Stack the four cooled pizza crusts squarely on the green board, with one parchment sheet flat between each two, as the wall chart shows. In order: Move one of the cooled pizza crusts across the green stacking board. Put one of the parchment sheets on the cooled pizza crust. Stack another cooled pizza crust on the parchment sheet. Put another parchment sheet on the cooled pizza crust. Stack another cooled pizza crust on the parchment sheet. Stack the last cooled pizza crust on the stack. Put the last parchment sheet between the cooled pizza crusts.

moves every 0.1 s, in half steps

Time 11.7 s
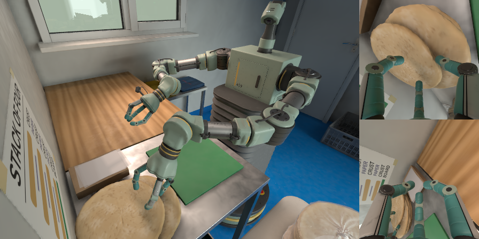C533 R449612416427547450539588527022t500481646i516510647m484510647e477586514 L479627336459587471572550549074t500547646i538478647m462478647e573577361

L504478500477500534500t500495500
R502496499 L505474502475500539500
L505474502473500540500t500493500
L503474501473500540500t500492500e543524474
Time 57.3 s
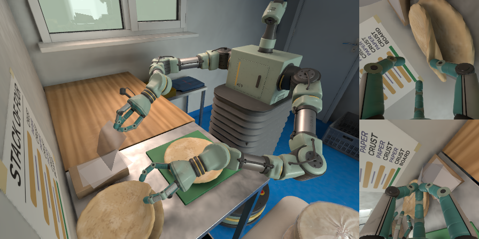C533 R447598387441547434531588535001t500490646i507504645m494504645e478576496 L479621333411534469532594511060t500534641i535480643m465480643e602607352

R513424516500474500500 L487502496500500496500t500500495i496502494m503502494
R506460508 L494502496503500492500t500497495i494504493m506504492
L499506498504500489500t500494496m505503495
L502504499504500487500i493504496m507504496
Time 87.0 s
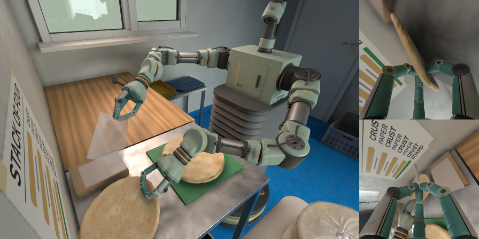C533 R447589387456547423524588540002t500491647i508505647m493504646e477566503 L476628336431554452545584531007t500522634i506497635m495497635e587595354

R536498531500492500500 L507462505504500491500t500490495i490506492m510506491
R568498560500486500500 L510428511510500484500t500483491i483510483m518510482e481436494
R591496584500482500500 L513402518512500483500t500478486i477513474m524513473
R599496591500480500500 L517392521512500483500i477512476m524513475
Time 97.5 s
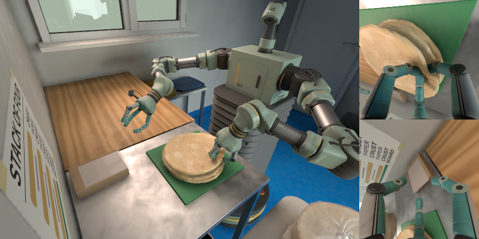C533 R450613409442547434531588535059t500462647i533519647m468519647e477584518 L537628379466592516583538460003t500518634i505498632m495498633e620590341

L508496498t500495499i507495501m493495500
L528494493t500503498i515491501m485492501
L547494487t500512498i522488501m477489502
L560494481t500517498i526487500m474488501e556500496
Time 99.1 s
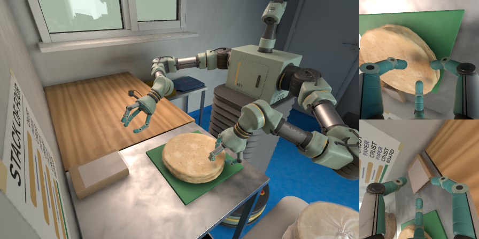C533 R449613409442547433531588535059t500462647i533519647m468519647e477584518 L541627378466593516584538460054t500534637i531482636m469483637e624589341

L507414496t500504504i502499503m498498503
L495396485t500507506i505497506m495497506
L485388470i503498504m497498504
L477384458
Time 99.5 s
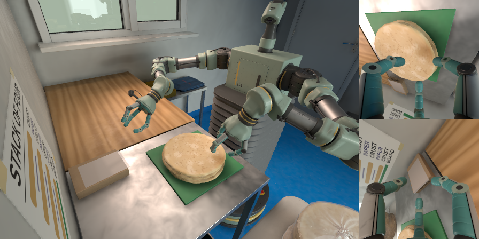C533 R450613409442547433531588535059t500462647i533519647m468519647e477584518 L541611375466593516584538460068t500542645i537479644m463479644e622578339

L477390458
L483422470i500500501
L493458486
hold
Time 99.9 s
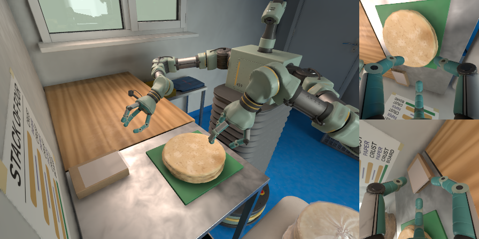C533 R449613409442547434531588535059t500462647i533519647m468519647e477584518 L537596369466593516584537460070t500543645i538478645m462478645e619568339

hold
hold
hold
hold
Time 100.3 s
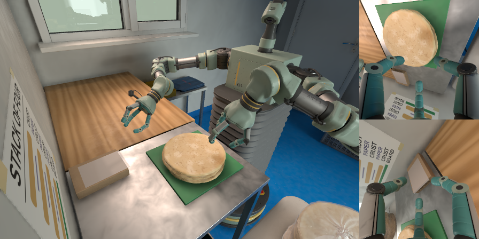C533 R450613409442547433531588535059t500462647i533519647m468519647e477584518 L538596369466593516584537460070t500543645i537478646m463478645e619568339

hold
hold
hold
L501498502
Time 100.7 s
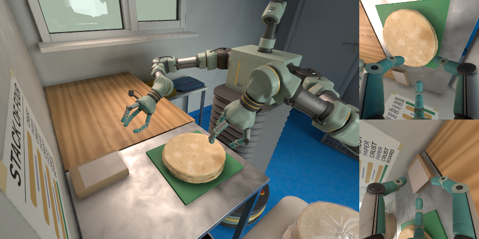C533 R449613409442547433531588535059t500462647i533519647m468519647e477584518 L537596369466593516584538460070t500543645i537478646m463478645e619568339

done
